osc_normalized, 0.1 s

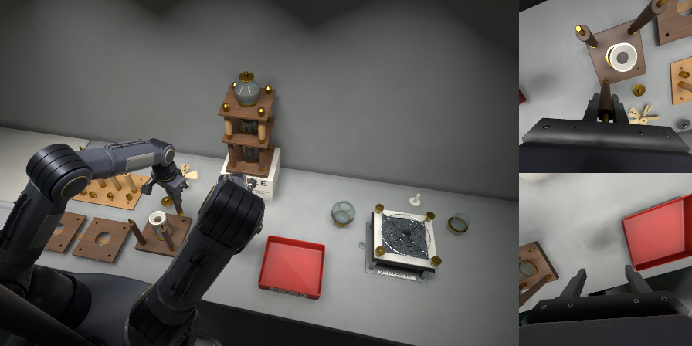R 382 -278 981, 1 0 -100, -23 -97 0, 72. L 467 -35 971, 0 0 -100, 39 92 0, 21. Base. Camera -119 -472 1887, 63 15 -77, 21 -98 -2

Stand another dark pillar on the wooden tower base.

[0.000, 0.000, 0.000, 0.000, 0.000, 0.000, -0.30, 0.001, 0.001, -0.078, 0.000, 0.000, 0.000, 0.99, 0.000, 0.000, 0.000]
